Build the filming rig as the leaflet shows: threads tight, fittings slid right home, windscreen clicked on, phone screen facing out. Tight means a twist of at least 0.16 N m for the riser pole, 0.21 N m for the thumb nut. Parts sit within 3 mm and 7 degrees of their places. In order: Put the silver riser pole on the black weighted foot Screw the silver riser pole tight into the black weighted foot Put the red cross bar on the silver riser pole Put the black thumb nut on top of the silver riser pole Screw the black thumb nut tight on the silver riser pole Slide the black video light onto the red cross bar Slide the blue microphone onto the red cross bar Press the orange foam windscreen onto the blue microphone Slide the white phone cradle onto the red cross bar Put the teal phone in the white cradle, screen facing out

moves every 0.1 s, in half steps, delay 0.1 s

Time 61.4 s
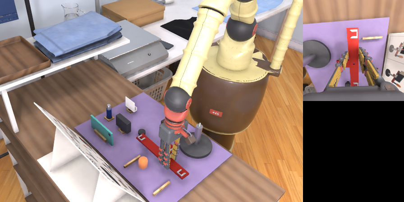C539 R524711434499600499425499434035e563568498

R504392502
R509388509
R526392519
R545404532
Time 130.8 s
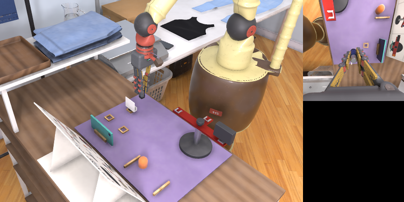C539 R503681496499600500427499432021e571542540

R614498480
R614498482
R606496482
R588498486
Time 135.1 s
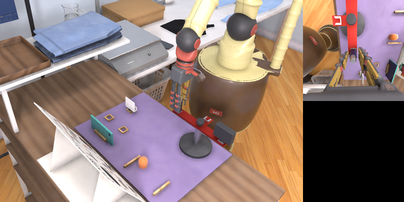C539 R534688485500600500429500430040e581541538

hold
hold
R500484502
R500466500
R500438500
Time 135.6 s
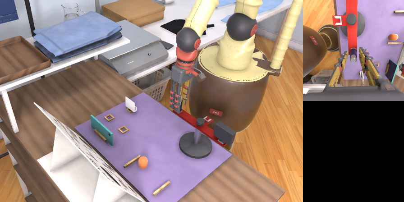C539 R534686485500600500429500430040e582540539

R496416496
R482408476
R464420453500500500518
R446450429
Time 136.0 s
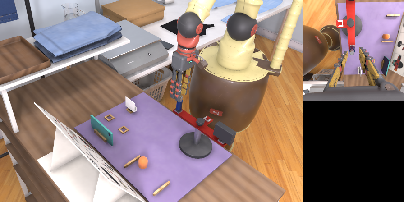C539 R533672483499600500429499430040e587536544

R436478414
R432494407
R432500409
R434508412
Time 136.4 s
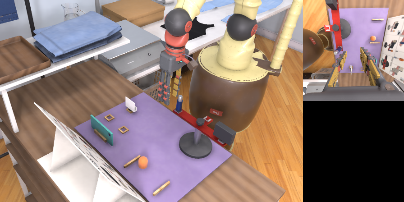C539 R518665464500600501429501430055e575542529

R437520416
R445538425
R454552437
R466564453
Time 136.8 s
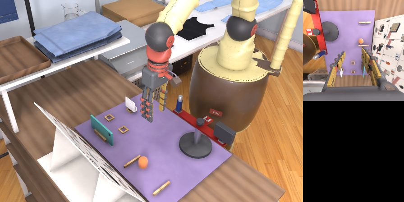C539 R507670448500600501429501430058e566549518

R477570468
R486576481
R491580489
R496582496
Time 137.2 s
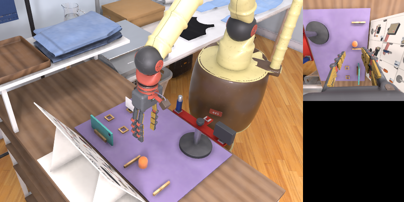C539 R501684440500600501429501430058e558559508

R500582500
R502572502
R504560502
R502542502
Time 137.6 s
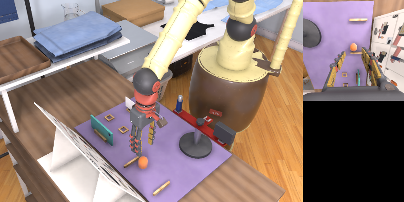C539 R500702439500600501429501430058e553568503

R502528502
R502514502
R502506502
hold
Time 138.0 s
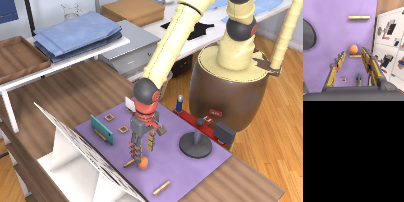C539 R500709439500600500429500430058e552571501

hold
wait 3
R504496500
hold
hold
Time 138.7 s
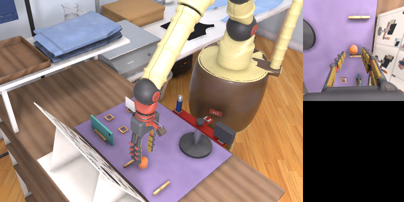C539 R500710439500600500429500430058e552571501

hold
R502508502
R502522502500502500500
R502538502
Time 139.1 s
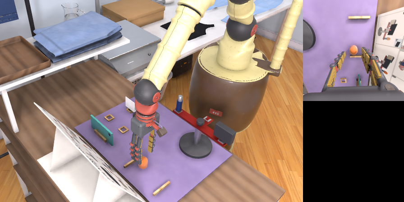C539 R500711439500600500429500430058e552572500

R500542502500500500491
R500536502
R500524502
R502512502
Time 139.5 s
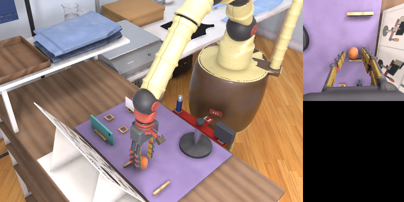C539 R500720439500600500428500430058e549577498

R502504502
hold
hold
R502496500500500502476
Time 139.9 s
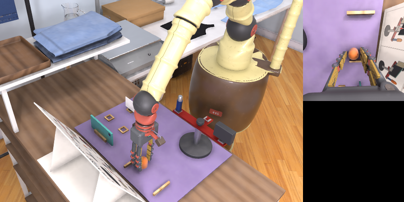C539 R500721439500600500428500430049e549578497

hold
R502496502500500500500
R502498502
hold
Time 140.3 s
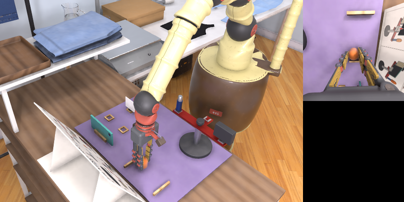C539 R500721439499600500428500430034e549578497

hold
hold
hold
hold
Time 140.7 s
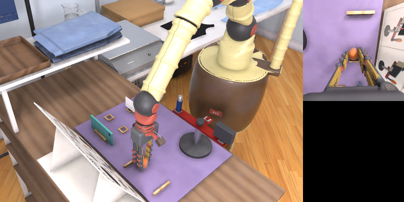C539 R500721439499600500428500430034e549578497

hold
R502486502
R502474502
R502460500
R502456502
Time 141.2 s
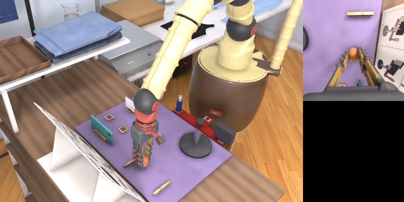C539 R500717439499600500428500430034e550576499

R502462502
R502472502
R502484500
R500490500
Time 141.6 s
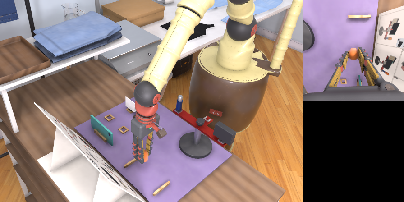C539 R500712439499600500428500430034e551573500

hold
R502496502
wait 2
R502484502
R502468502
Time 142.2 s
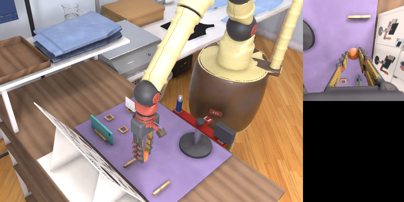C539 R500711439500600500428500430034e551572500

R502440500
R502418502
R504398504
R509392511
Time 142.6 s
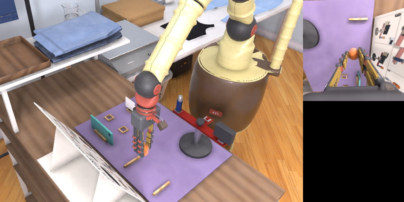C539 R500698439499600500428499430034e556564505

R518392524
R529400539
R541414556
R552430569
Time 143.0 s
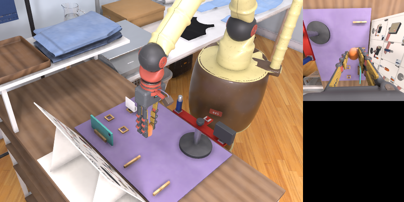C539 R504679444499600499428499430034e562554513

R559452582
R562470586
R566486590502502498500
R566492590
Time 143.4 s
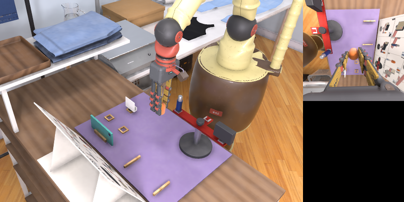C539 R517668462499600499428499430034e577541532

R564494588
R561494584
R550494569
R537496552
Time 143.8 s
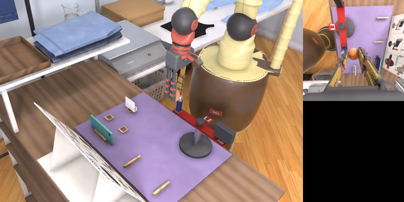C539 R529667478499600499428499431034e585537542

R523504532
R512508519
R505508511
R501504506
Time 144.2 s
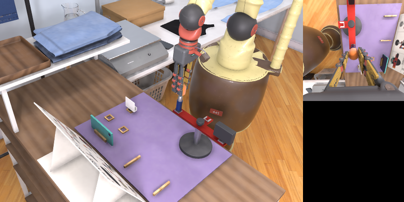C539 R534668485499600500428500431034e590535548

R502500504
hold
hold
hold
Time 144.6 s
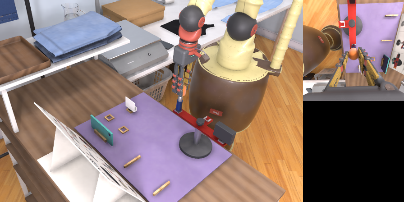C539 R535669486499600500428500431034e590535548

hold
hold
R500498502
hold
R500498502
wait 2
R500506502
R500516502498500500500
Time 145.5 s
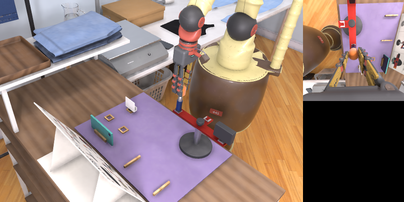C539 R534669486499600500428500431034e590535547

R500520502
R502520502
R502520504
R502520504
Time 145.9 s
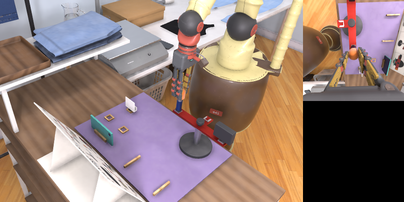C539 R534674486500600500428499431034e587537545

R500516502
R500512502
R500506502
R502504502
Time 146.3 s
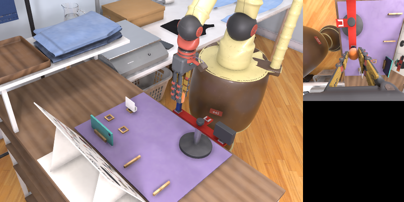C539 R534677486500600500428499431034e586538544

hold
hold
R500500500
R500498502
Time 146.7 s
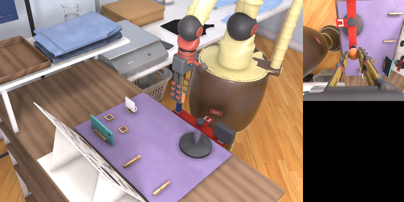C539 R534677486500600500428499431034e586538543

R500496502
hold
hold
R500498502500500500519
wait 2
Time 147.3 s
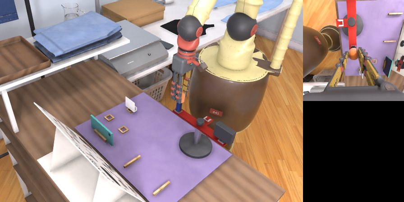C539 R534677486500600500428500431034e586538543

hold
R502498502
hold
hold
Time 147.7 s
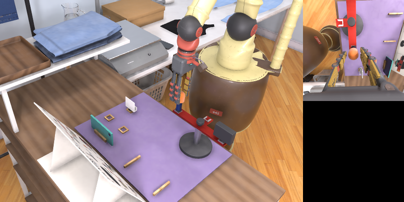C539 R534677486500600500428500431053e586538543

hold
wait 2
R500484502
R500468502
R495440506
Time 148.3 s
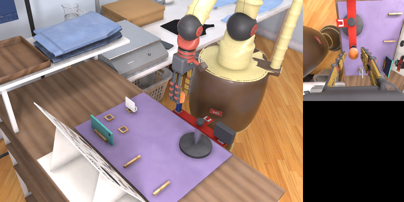C539 R534675485500600500428500431053e587537545

R487422513500500500475
R459424528
R432444544
R413470554
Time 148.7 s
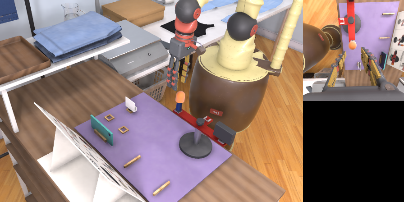C539 R527660491500600499428499431053e590534551

R404490559502502500500
R402500563
R404504563
R408512564
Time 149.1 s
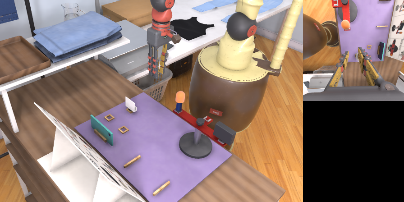C539 R506660503501600499427500432028e582535550

R410526560
R421542553
R436554544
R453564534502502502500
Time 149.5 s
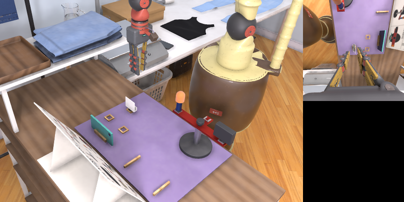C539 R489668514501600499427500432028e569540549

R468572525
R478578516
R487578511
R495582508
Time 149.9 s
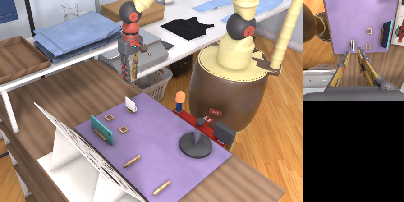C539 R484682517501600500426500432028e560544547

R502580504
R504572502
R504560500
R504544500
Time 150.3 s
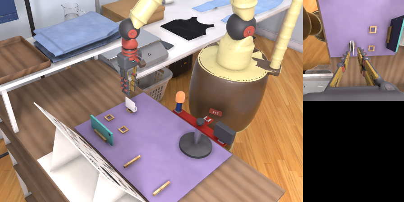C539 R483699518501600500426500432028e549553543

R502526500
R502514502
R504506502
hold
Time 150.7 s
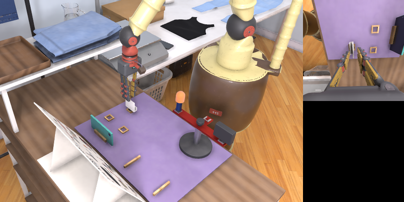C539 R483704518500600500426500432028e547555542

hold
R502498500
hold
R504504500
R504514502
